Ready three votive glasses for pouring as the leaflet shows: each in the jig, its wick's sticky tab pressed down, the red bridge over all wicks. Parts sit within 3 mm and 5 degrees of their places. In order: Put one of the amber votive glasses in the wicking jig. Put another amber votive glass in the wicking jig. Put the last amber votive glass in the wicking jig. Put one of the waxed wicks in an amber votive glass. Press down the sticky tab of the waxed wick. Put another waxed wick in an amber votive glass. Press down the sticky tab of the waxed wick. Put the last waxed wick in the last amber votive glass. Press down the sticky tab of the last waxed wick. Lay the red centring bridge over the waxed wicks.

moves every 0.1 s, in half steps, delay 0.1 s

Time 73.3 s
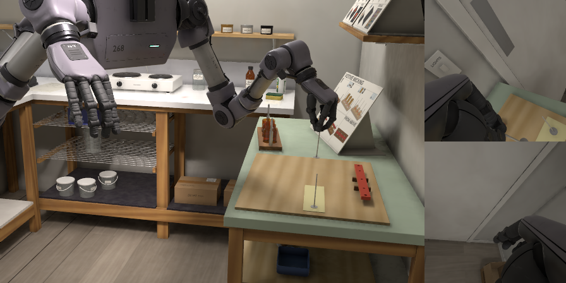C517 R448555453500600500570500428096t515488623i526605624m505606625r484606622l460602603e378564495 L577588584500600500422500563000t514461624i520452625m505449625r489460564l473462558e517592646

hold
hold
hold
hold
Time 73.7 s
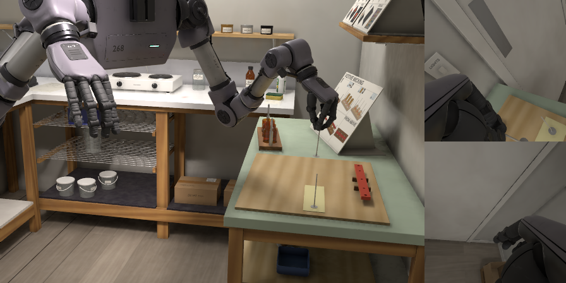C517 R448555453500600500570500428096t515488623i526605624m505606625r484606622l460602603e378564495 L577588584500600500423500564000t514461624i520452625m505449625r489460564l473462558e518591646

hold
hold
B499501501
B497505507
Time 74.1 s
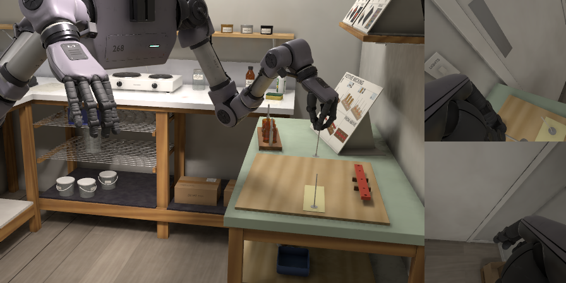C517 R448555453500600500570500428096t515488623i526605624m505606625r484606622l460602603e378564495 L577588584500600500423500564000t514461624i520452625m505449625r489460564l473462558e518591646

B493512518
B487521532
Li500498501 B482530544
B478536554
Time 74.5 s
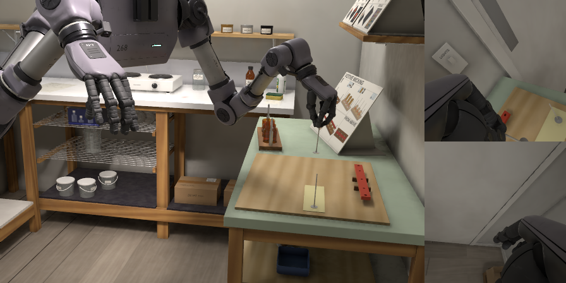C517 R458554459500600500574500432096t515488623i526605624m505606625r484606622l460602603e386564498 L579588597500600500420500560000t514461624i520452625m505449625r489460564l473462558e517591656

Li500498500 B473542564
B470546571
B469548574
B468549575
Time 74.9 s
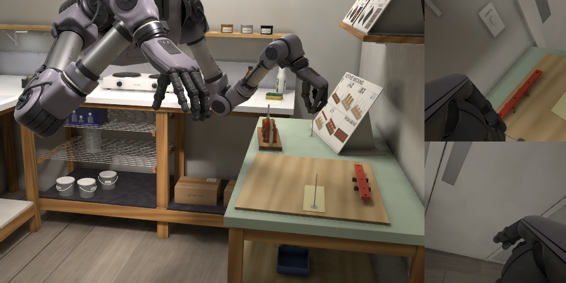C517 R489555487500600500585500447096t515488623i526605624m505606625r484606622l460602603e411564511 L583588645500600500410500544000t514460624i521451625m505449625r489460564l473462558e511591692

B468548574
B470546571
Lt501498500 B473542565
B475538559
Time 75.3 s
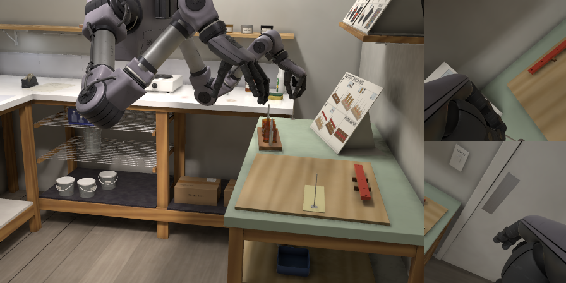C517 R518555526499600500594501467096t515488623i526605624m505606625r484606622l460602603e438564533 L575588702500600500403500523000t514461624i521451625m505449625r489460564l473462558e494591731

B480532548
Li500498500 B486524537
B491516524
B496507511
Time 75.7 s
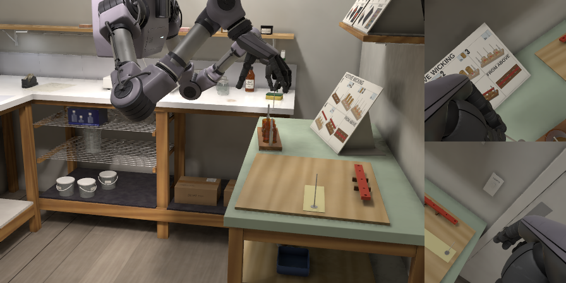C517 R533555557500600500598500482096t515488623i526605624m505606625r484606622l460602603e452564551 L563588739500600500400500508000t514461625i521451625m505449625r489460564l473462558e478591756

hold
hold
Li500498500
hold
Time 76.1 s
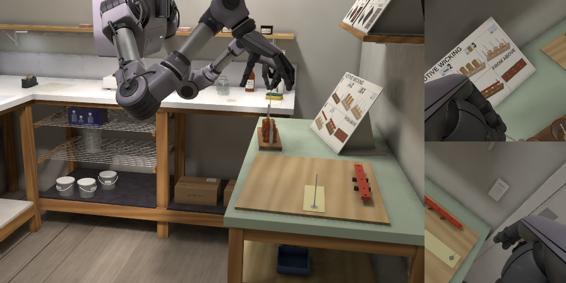C517 R535555560500600500599500484096t515488623i526605624m505606625r484606622l460602603e454564553 L561588743500600500400500506000t514461625i521451625m505449625r489460564l473462558e476591758

hold
hold
hold
hold
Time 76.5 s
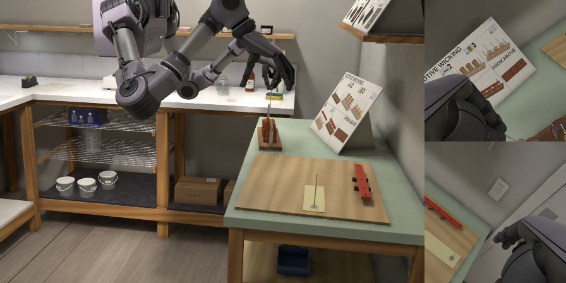C517 R535555561500600500599500484096t515488623i526605624m505606625r484606622l460602603e454564553 L561588743500600500400500506000t514461625i521451625m505449625r489460564l473462558e476591758

hold
hold
hold
hold
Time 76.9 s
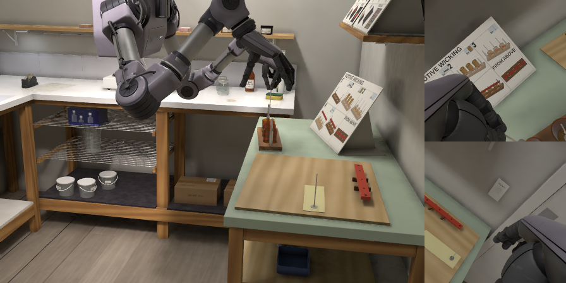C517 R535555561500600500599500484096t515488623i526605624m505606625r484606622l460602603e454564553 L561588743500600500400500506000t514461625i521451625m505449625r489460564l473462558e476591758

hold
hold
hold
hold
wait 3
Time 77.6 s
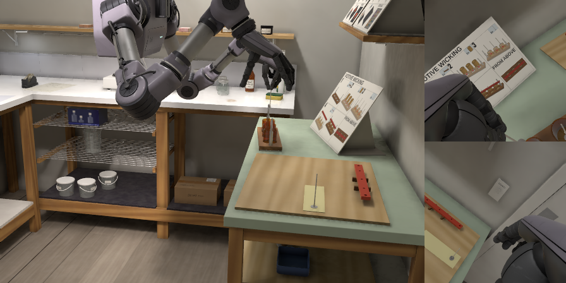C517 R535555561500600500599500484096t515488623i526605624m505606625r484606622l460602603e454564553 L561588743500600500400500506000t514461625i521451625m505449625r489460564l473462558e476591758

hold
L500512498t501498499
L500524496
L500538496502500500500
L500548496502500498500
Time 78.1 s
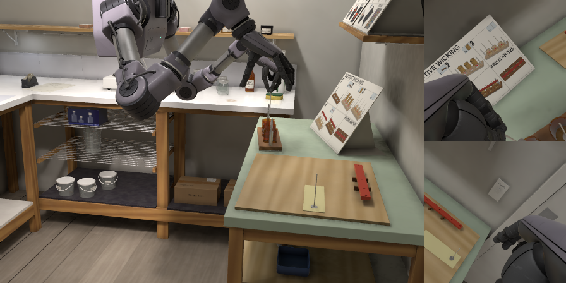C517 R535555561500600500599500484096t515488623i526605624m505606625r484606622l460602603e454564553 L561591743500600500400500506000t514461624i521451625m505449625r489460564l473462558e475592757

L500558496
L500562500
L500564500
L500564500
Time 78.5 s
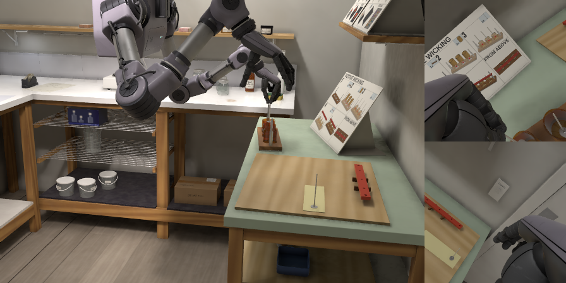C517 R535555561500600500599500484096t515488623i526605624m505606625r484606622l460602603e454564553 L561604742500600501400500506000t514461624i521451625m505449625r489460564l473462558e468595753

L498558500
L498552500
L500540500
L500528500
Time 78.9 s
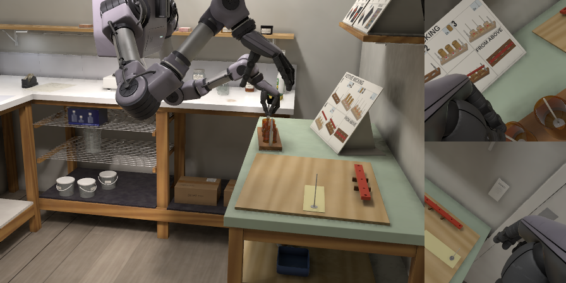C517 R535555561500600500599500484096t515488623i526605624m505606625r484606622l460602603e454564553 L561616742500600501400500506000t514461624i521451625m505449625r489460564l473462558e462597751

L500514500
L500504500
hold
hold
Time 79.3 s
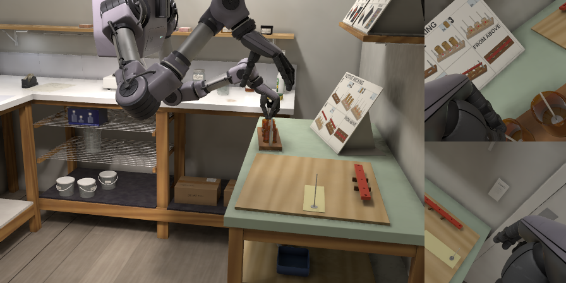C517 R535555561500600500599500484096t515488623i526605624m505606625r484606622l460602603e454564553 L561619742500600501400500506000t514461624i521451625m505449625r489460564l473462558e460597750

hold
hold
L502498498
hold
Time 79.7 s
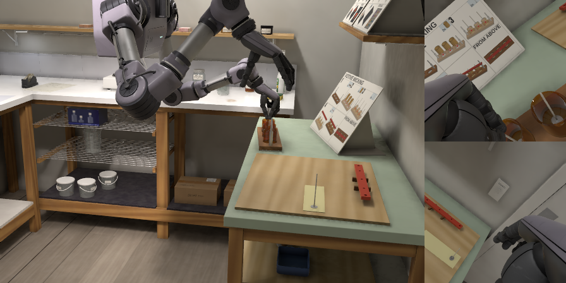C517 R535555561500600500599500484096t515488623i526605624m505606625r484606622l460602603e454564553 L561618742500600501400500506000t514461624i521451625m505449625r489460564l473462558e460597750

Lt501497499
hold
hold
hold
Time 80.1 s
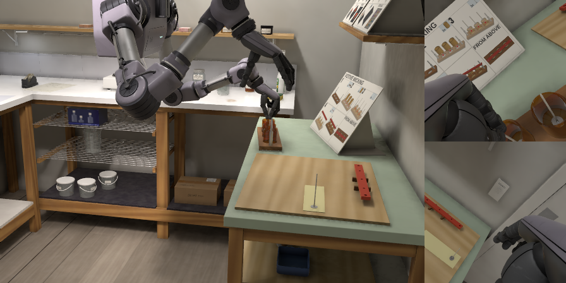C517 R535555561500600500599500484096t515488623i526605624m505606625r484606622l460602603e454564553 L561618742501600501400500506000t514461624i521451625m505449625r489460564l473462558e461597750

L502502500
L502502502
L502502502
L500504502
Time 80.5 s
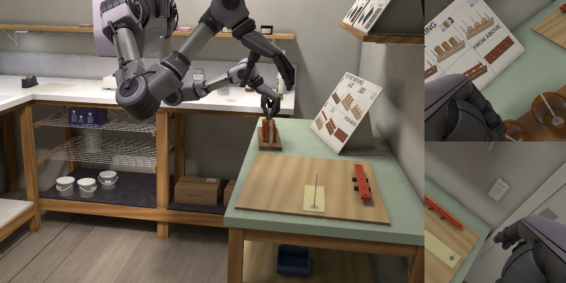C517 R535555561500600500599500484096t515488623i526605624m505606625r484606622l460602603e454564553 L561618742501600501400500506000t514461624i521451625m505449625r489460564l473462558e461597750

L500504500
L500504500
L500504500
L500506500
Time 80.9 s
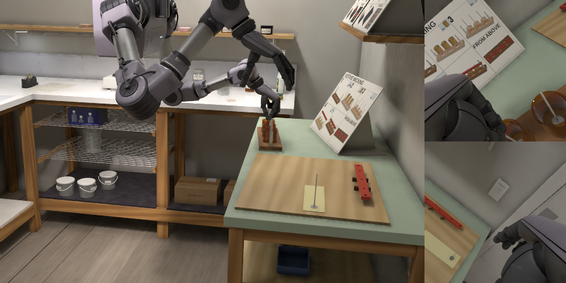C517 R535555561500600500599500484096t515488623i526605624m505606625r484606622l460602603e454564553 L562619742501600501400500506000t514461624i521451625m505449625r489460564l473462558e461597750

L500506500i500497500
L500504500
hold
Li500499500
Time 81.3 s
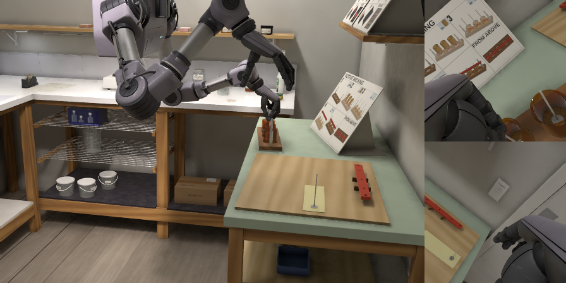C517 R535555561500600500599500484096t515488623i526605624m505606625r484606622l460602603e454564553 L562620742501600501400500506000t514460624i520452625m505449625r489460564l473462558e460597750

hold
hold
L498500500t501500500i500497501m500499500
Lt501506501i501490503m500491501r500500501
L498500500t501514501i502480502m500484501r500500502l500500501
